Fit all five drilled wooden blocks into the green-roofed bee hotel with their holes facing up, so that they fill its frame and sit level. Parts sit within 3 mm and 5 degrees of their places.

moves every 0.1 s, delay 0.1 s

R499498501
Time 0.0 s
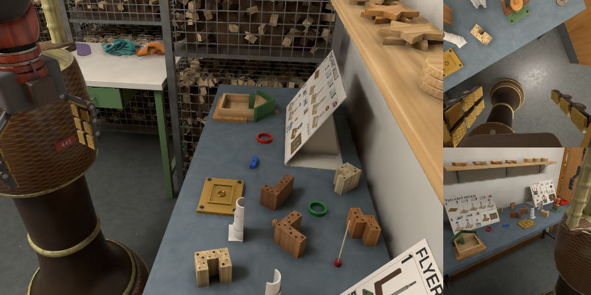C534 R431587369500600500442500418132e389443430

B501504500
B505514500
B510527500
B515540500
B519550500
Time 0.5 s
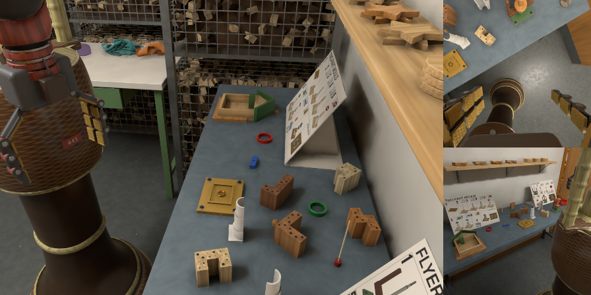C534 R437586373501600500442501419132e394443434

B521556500
B521557500
B521555500
B519549500
B515540500
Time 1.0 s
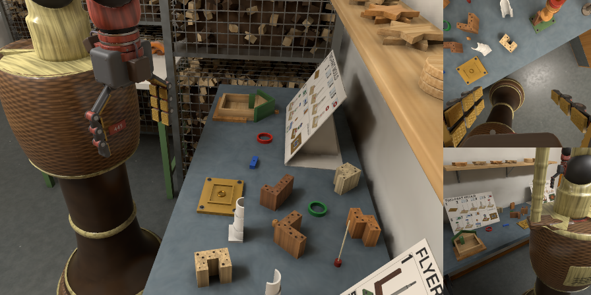C534 R464586392500600500442500419132e419443451

B510527501
B504513501
R496499498
hold
hold
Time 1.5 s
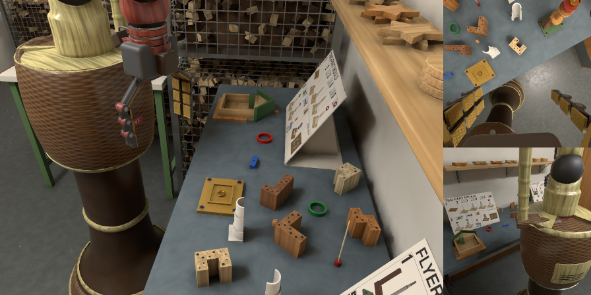C534 R471586397500600500442500418132e429442458

hold
hold
hold
hold
hold
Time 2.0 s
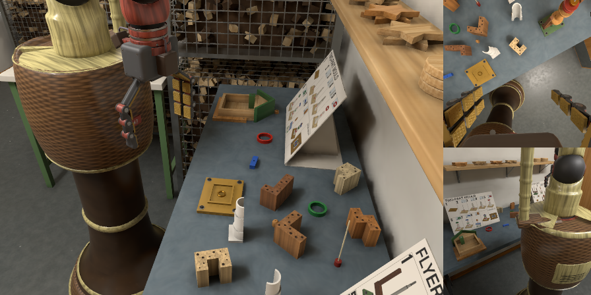C534 R472587397500600500442500418132e430443458

hold
hold
hold
R500498501
hold
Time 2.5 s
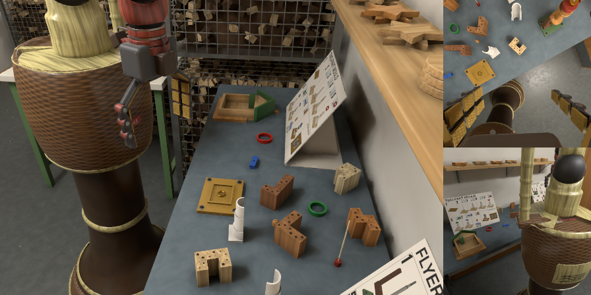C534 R471587397500600500442500418132e429443458

Re501505500
Re500506502
Re499507502
Re500507502
Re499508502
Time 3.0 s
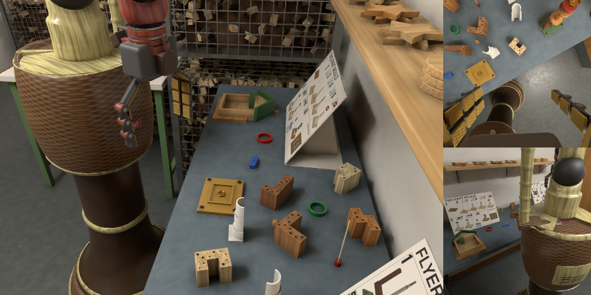C534 R471586397500600500442500418132e429444460

Re499509503
Re498510504
Re498511504
R499498501e498512505
Re497513505
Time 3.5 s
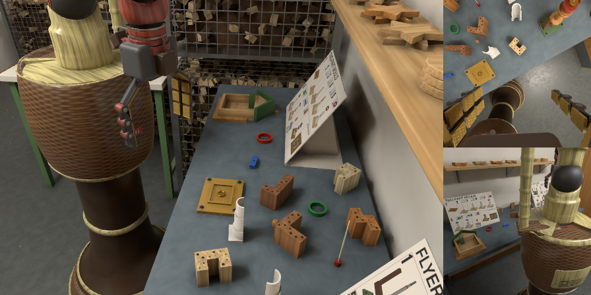C534 R472586397500600500442500418132e426448463

Re497514505
Re497514505
Re498514505
Re498513504
Re498512504
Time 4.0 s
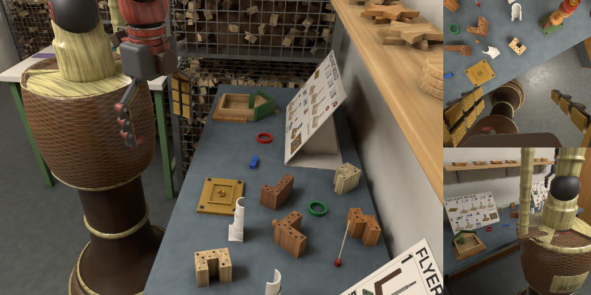C534 R471586397500600500442500418132e424454467

Re498513504
Re499514503
Re498514503
Re498513504
Re498513503
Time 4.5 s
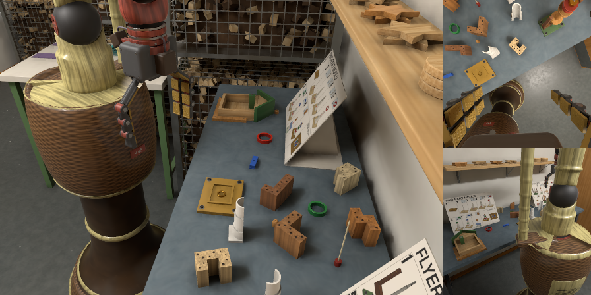C534 R471586397500600500442500418132e421461470

Re499513503
Re499513502
Re500513502
Re499513502
Re499513502
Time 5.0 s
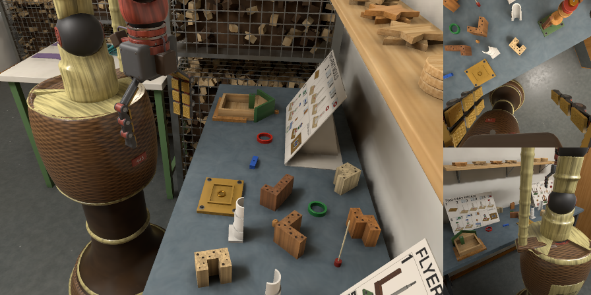C534 R472586397500600500442500418132e419467473

Re499513502
Re499513502
Re499513502
Re500513501
Re500513501
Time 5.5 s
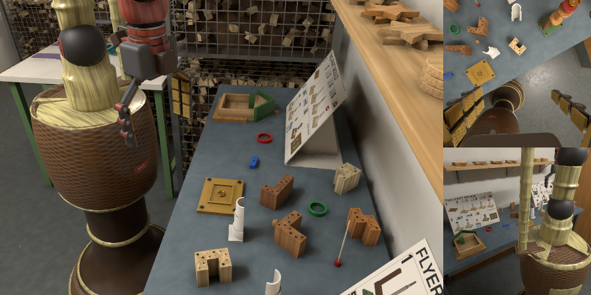C534 R472586397501600500442500418132e417473476

Re500513501
Re500513501
Re500512501
Re500512500
Re500512500
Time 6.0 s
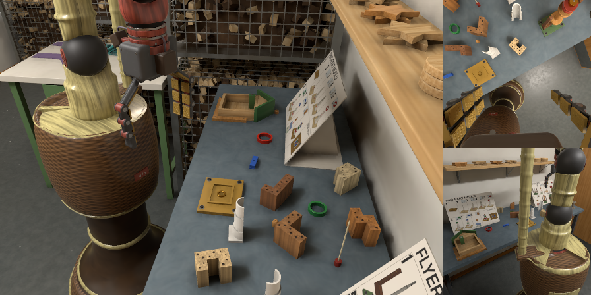C534 R471586397500600500442500418132e416479478

Re500512500
Re500512500
Re500512500
Re500512500
Re501512500
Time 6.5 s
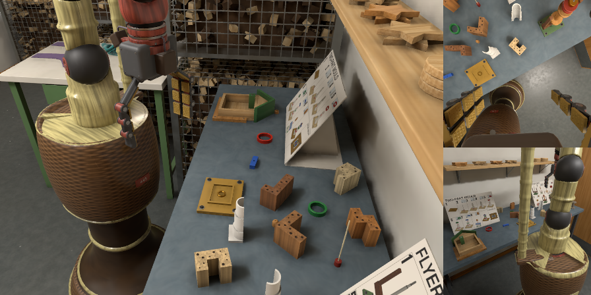C534 R472586397501600500442500418132e415485480

R499499500e501512499
Re501512499
Re501512500
Re501512500
Re501512500
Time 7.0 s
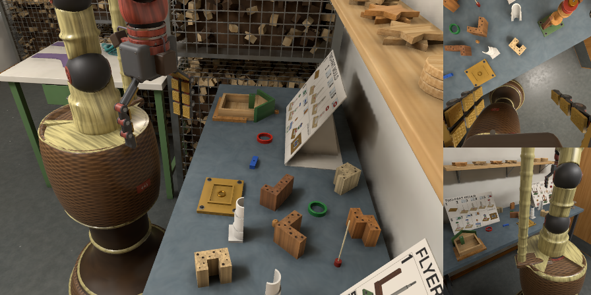C534 R471586397501600500442500418132e414491481

Re501512499
Re501512499
R500499501e501512499
Re501512499
R499499501e501512499
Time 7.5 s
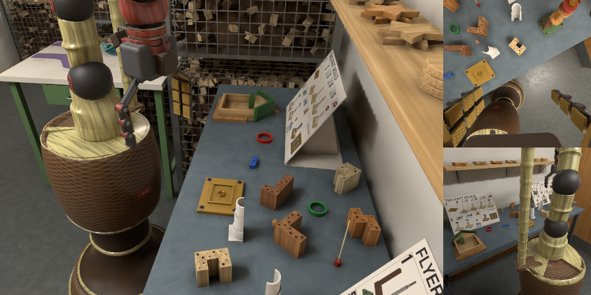C534 R472586397501600500442500418132e413497482

Re501511499
Re501508498
hold
Re502502497
hold
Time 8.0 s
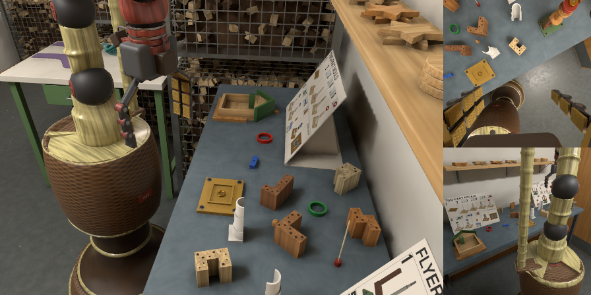C534 R472586397501600500442500418132e413501483

R499500501
hold
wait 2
R512502502500500500460
R526507503500499500460
R539516506500496499460
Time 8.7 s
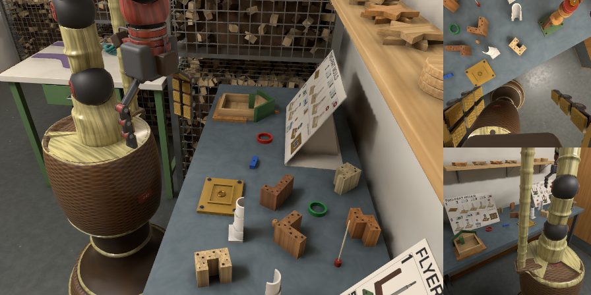C534 R473587397501600500442500418132e414502482

R545522508499494497500
R547525511499493496500
R546526513499492495460
R544527514500491495460
R544528514500491495460
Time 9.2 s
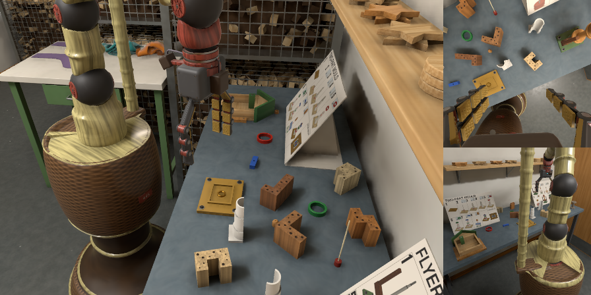C534 R497599401503600500451501413113e424505476

R546527512499492495500
R546527511499492495500
R547525509499491495500
R548524507499491495500
R549523505499492494500
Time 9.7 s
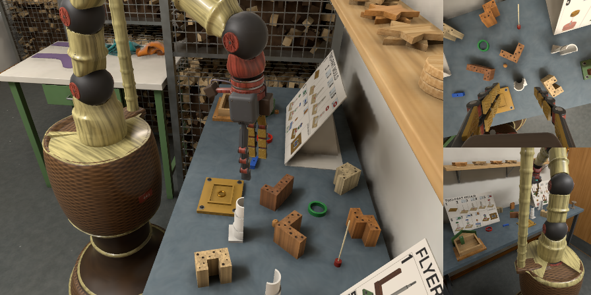C534 R521614408510600500465503406073e437512471

R549522504498492495500
R549521503498492495500
R550521502498492495500
R550521500498492495500
R550520499498492495500
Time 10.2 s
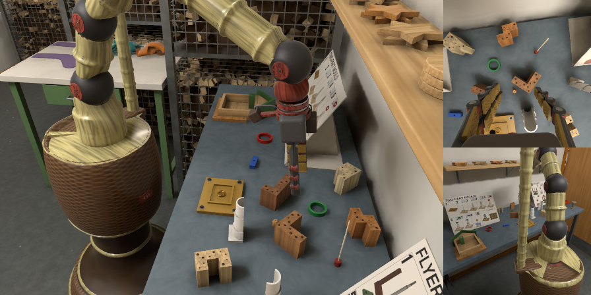C534 R548627410516599500480503402073e454522466

R550520498498492495500
R549521498498492495500
R549521497498492495500
R547520497498493495500
R538517497
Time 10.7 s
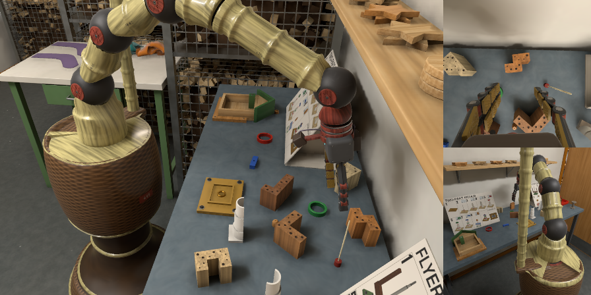C534 R575639409522597500494501400073e473539460

R526513498499498497500
R512506498
hold
hold
hold
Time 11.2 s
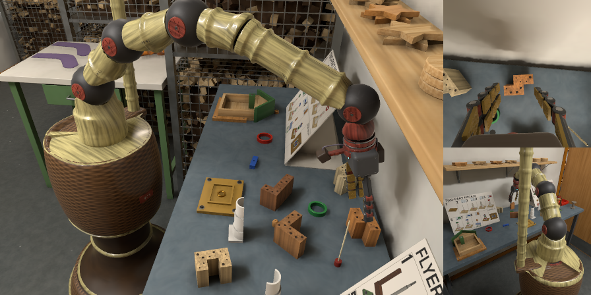C534 R588646409525597500499500400073e481549458

hold
hold
hold
R498496499
hold
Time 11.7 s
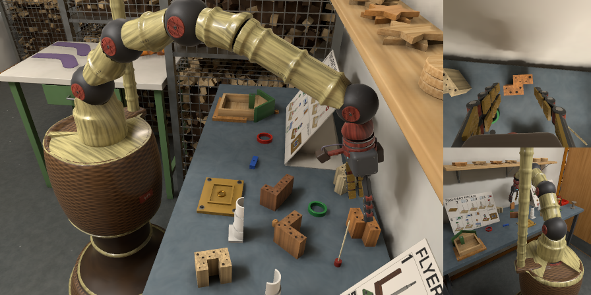C534 R588646409526597499499500400073e481549458

hold
hold
R499506504
R499514508
R499519508
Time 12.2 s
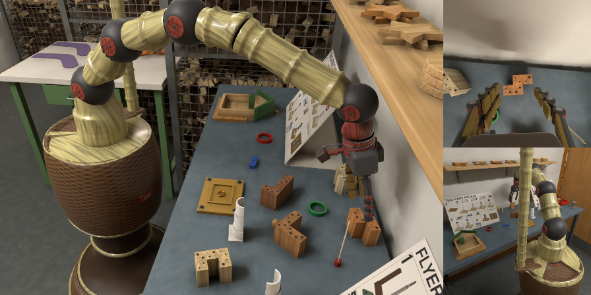C534 R588646409526597499499500400073e481549458

R499518504
R498518501
R498515500
R498508500
hold
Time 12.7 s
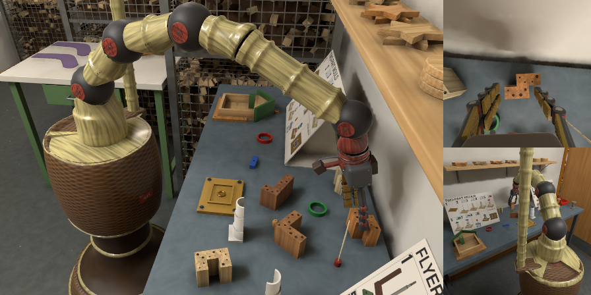C534 R588657411525597499498500400073e482553458

hold
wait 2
R499498500
hold
R499497501
hold
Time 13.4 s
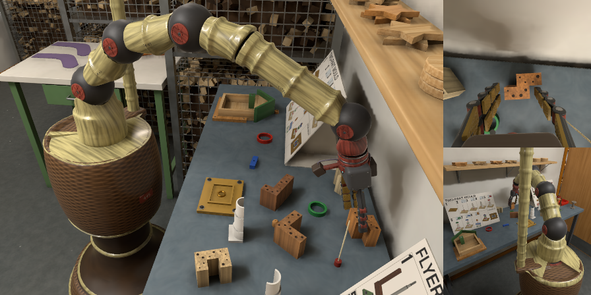C534 R588657411526597499498500400073e482553458

hold
R498498500
hold
R498498500501500500460
R498498500501500500460
R499498500500500499460
R499498500
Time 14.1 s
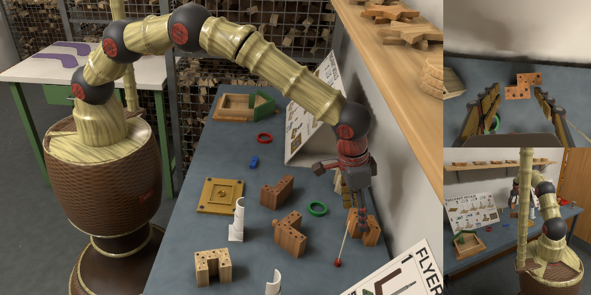C534 R588657411526597500499501400073e482553458

R498498500500500500460
R498498500500500500460
R499498500500500500460
R499498500500500500490
R499498500500500500490
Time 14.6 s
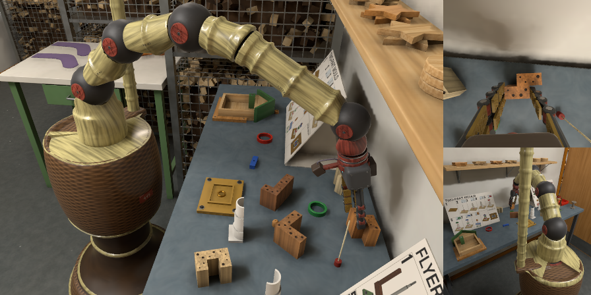C534 R588657411526597500499500400051e482553458

R498498500500500500490
R498491500
R497477501
R491465505499497500500
R480461513498491501500
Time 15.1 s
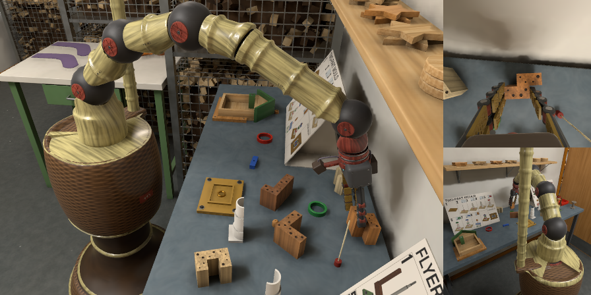C534 R588654411526597500498500400050e482551459

R473467519497487502500
R473475522497484503500
R474484524497482504500
R475488525496481505500
R476489527496482504500
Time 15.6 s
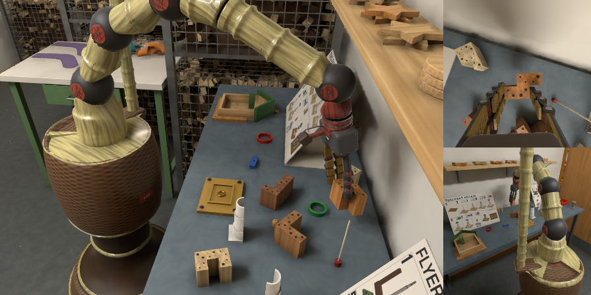C534 R576639421523597500522495403050e471535466

R476491530497482504500
R476492530498481504500
R478493530498481504500
R479494531498482504500
R480494532498482504500
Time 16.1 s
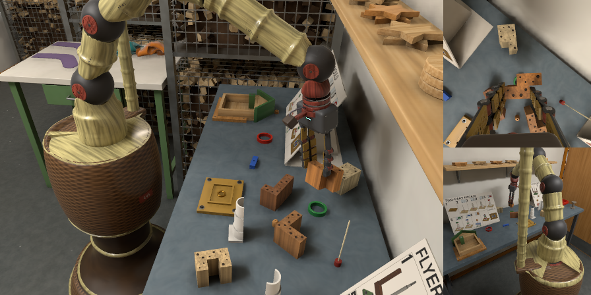C534 R564635436516599500554491416050e463526475

R481495533498481503500
R482496533499481503500
R482496534499482503500
R483496533499482504500
R484497534499482504500
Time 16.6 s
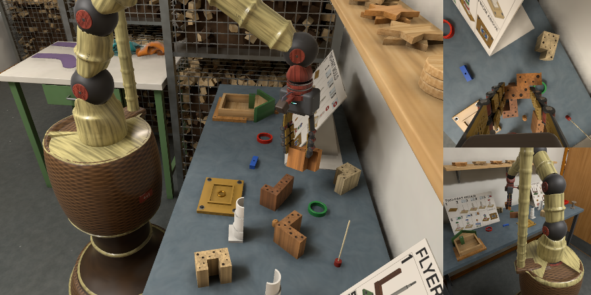C534 R555634454511599501579492440050e457519484

R485497534500481503500
R485498535500481503500
R485497535500482503500
R486498535500482503500
R487498535500482503500
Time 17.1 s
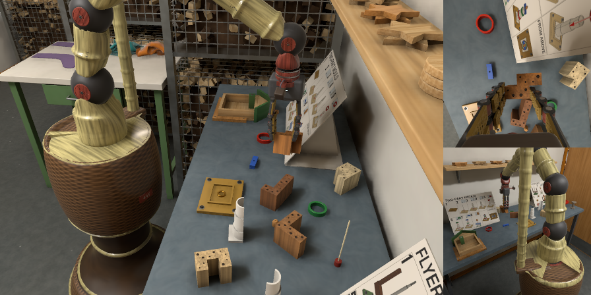C534 R547633473504600501595496470050e452516491

R487498535501481503500
R488497535501481503500
R488498535501482503500
R488498535501482503500
R488498535502482503500
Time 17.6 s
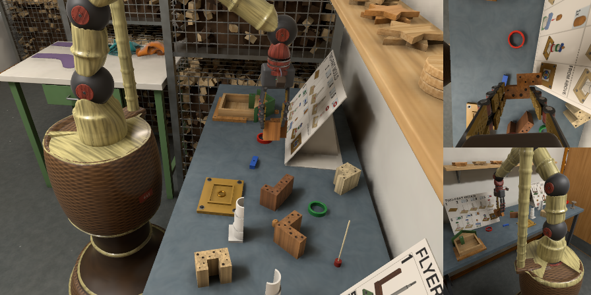C534 R541633492498600502600502504050e449514498

R489498536502482503500
R490499536502481503500
R490498536502481503500
R490498536503482503500
R490498536503482503500
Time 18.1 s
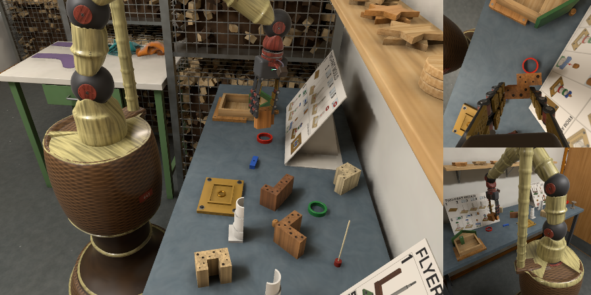C534 R536633511492600502592507538050e449514505

R490498536503482503500
R491498536503482502500
R491498536504482502500
R491499536504482503500
R491499536504482503500
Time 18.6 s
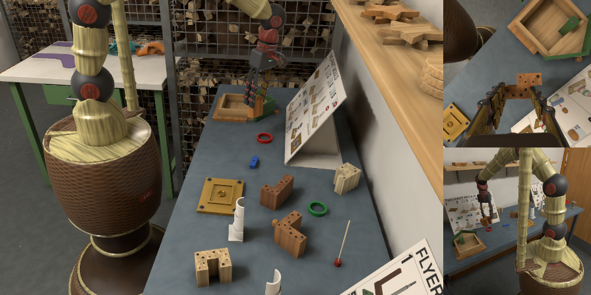C534 R531633530486599503574508567050e449514512

R492498536504482503500
R492497536504482503500
R492498536505482502500
R491499536505482502500
R492498536505482503500
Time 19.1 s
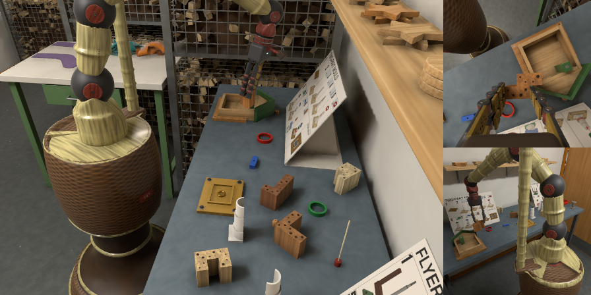C534 R527633550480598503547507588050e452516519

R492499538505482503500
R492499540505483502500
R492500538504487502500
R492501532503493501500
R494502521
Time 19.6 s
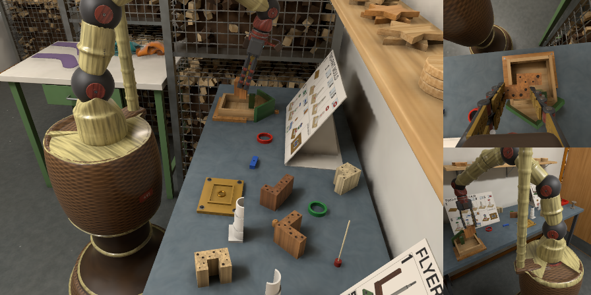C534 R524634571475597503518501598050e455520529

hold
hold
R499497499
hold
R497501501
